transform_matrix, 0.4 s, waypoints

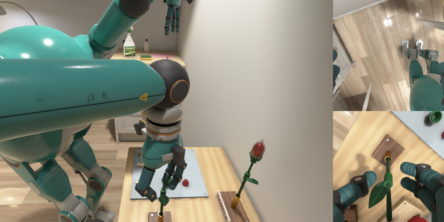R 513 -231 148, 3 0 -100, 48 88 2, 31, tips 0 -25 146, 12 23 146, -12 24 147. L 363 354 407, 0 0 -100, 0 -100 0, 126, tips 0 75 145, 12 -74 147, -12 -74 147. Base. Camera 570 -473 477, -20 85 -49, 96 27 7
right matrix: -0.879 0.476 0.029 0.513 0.477 0.879 0.004 -0.231 -0.023 0.018 -1.000 0.148; gripper: 0.031; thumb: 0.000 -0.025 0.146; index: 0.012 0.023 0.146; middle: -0.012 0.024 0.147
left matrix: 1.000 0.001 0.001 0.363 0.001 -1.000 -0.001 0.354 0.001 0.001 -1.000 0.407; gripper: 0.126; thumb: 0.000 0.075 0.145; index: 0.012 -0.074 0.147; middle: -0.012 -0.074 0.147
base: 0.000 0.000 0.000

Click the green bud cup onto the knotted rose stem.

right matrix: -0.857 0.514 0.030 0.512 0.514 0.858 0.004 -0.218 -0.023 0.019 -1.000 0.186; index: 0.012 0.023 0.147
